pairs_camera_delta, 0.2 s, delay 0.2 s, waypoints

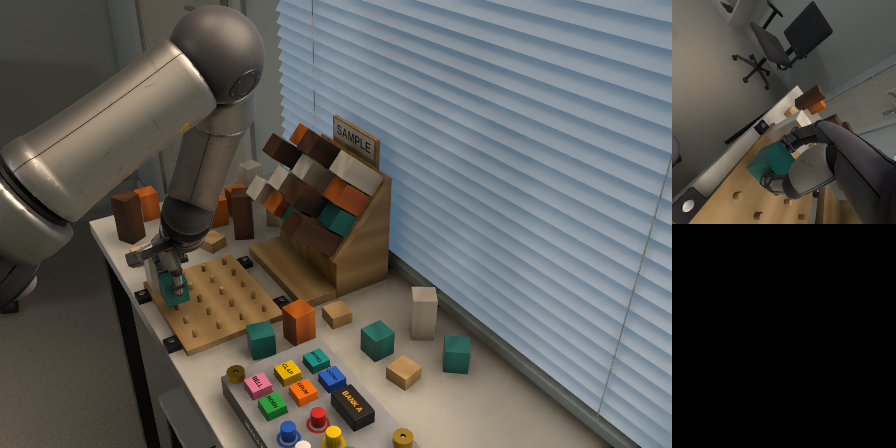R -256 90 1025, 1 85 52, -53 -44 72, 31, tips 13 16 104, 20 59 106, 5 59 105, -9 35 47. Base. Camera 1390, 0 -86 -51

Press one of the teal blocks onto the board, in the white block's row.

position x=+0 y=+5 z=+4 grip=-14 thumb thumb_x=+1 thumb_y=+17 thumb_z=-4 index index_x=-1 index_y=-8 index_z=-2 middle middle_x=-1 middle_y=-10 middle_z=-3 ring ring_x=+0 ring_y=+0 ring_z=+1 | base forward=+0 left=+0 turn_left=+0.0
